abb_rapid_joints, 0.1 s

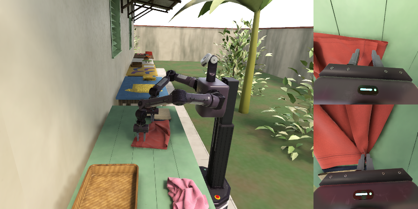R joints 103 39 -121 96 -67 7 61, 499 -208 832, 0 0 -100, 100 -8 0, 4. L joints 103 19 -127 66 -65 24 41, 602 182 853, -1 0 -100, 99 -12 -1, 37. Torso joints 681. Base. Camera 591 1486 1625, -7 -93 -35, -100 6 3
T_ROB_R: MoveAbsJ [102.9,39.0,-120.5,96.2,-66.5,7.3,60.6], vmax, fine, tool0;
T_ROB_R: g_MoveTo 4.0;
T_ROB_L: MoveAbsJ [103.3,19.4,-126.7,66.5,-64.8,24.0,41.2], vmax, fine, tool0;
T_ROB_L: g_MoveTo 37.3;
Set_torso [681.3];
Set_base [0.0,0.0,0.0];

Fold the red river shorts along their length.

T_ROB_R: MoveAbsJ [102.8,38.9,-120.6,96.1,-66.5,7.3,60.6], vmax, fine, tool0;
T_ROB_R: g_MoveTo 0.0;
T_ROB_L: MoveAbsJ [102.4,19.9,-127.0,66.6,-63.9,23.3,40.7], vmax, fine, tool0;
T_ROB_L: g_MoveTo 34.3;
